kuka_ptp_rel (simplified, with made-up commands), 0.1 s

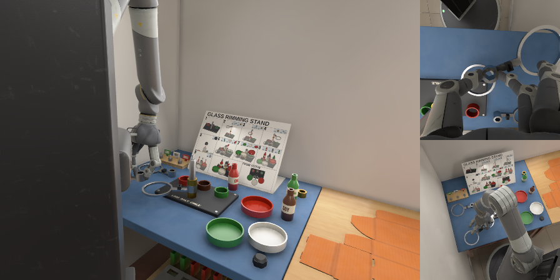R joints 30 34 6 128 -6 32 -78, 398 -133 113, -11 14 -98, 73 69 1, 24, tips 0 -25 175, 30 104 172, 0 23 178, -30 104 172. Torso joints 882. Base. Camera -484 -129 499, 92 -26 -29, -26 -96 5

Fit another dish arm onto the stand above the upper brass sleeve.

PTP_REL {A1 1.97, A2 -1.53, A3 0.63, A4 -0.80, A5 -3.31, A6 3.00, A7 -6.20}
GRIP(9.7)
SET_index({index_x 0.0, index_y -1.1, index_z 0.7})
